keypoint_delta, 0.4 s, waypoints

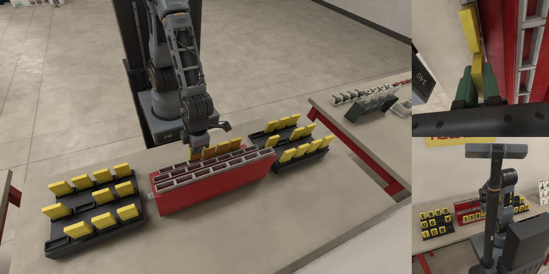R 0 551 420, 0 100 -1, 39 -1 -92, 11. Base. Camera 658, 5 76 65, 100 -6 0

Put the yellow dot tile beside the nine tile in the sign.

R499510500504499489496499510
